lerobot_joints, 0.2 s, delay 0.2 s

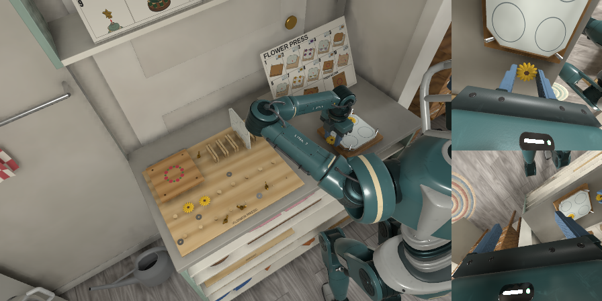R joints 155 51 -110 117 -41 102 -117, 286 -205 321, 0 0 -100, 0 100 0, 110. L joints 111 41 -111 122 -80 76 8, 366 140 70, -1 0 -100, -93 -36 1, 40. Torso joints 342. Base. Camera -301 538 980, 62 0 -79, -15 -98 -12
{"right_j1.pos": 154.9, "right_j2.pos": 51.2, "right_j3.pos": -110.2, "right_j4.pos": 116.7, "right_j5.pos": -41.1, "right_j6.pos": 101.9, "right_j7.pos": -116.5, "right_grip.pos": 100, "left_j1.pos": 111.0, "left_j2.pos": 41.2, "left_j3.pos": -111.3, "left_j4.pos": 122.2, "left_j5.pos": -80.0, "left_j6.pos": 75.9, "left_j7.pos": 7.9, "left_grip.pos": 36, "t1.pos": 341.8, "forward.pos": 0.0, "left.pos": 0.0, "turn_left.pos": 0.0}

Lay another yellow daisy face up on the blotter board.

{"right_j1.pos": 155.0, "right_j2.pos": 51.2, "right_j3.pos": -110.2, "right_j4.pos": 116.6, "right_j5.pos": -41.0, "right_j6.pos": 102.0, "right_j7.pos": -116.6, "right_grip.pos": 100, "left_j1.pos": 108.3, "left_j2.pos": 19.7, "left_j3.pos": -106.5, "left_j4.pos": 107.6, "left_j5.pos": -76.1, "left_j6.pos": 75.1, "left_j7.pos": 14.8, "left_grip.pos": 34, "t1.pos": 341.1, "forward.pos": -0.1, "left.pos": 0.1, "turn_left.pos": 0.0}
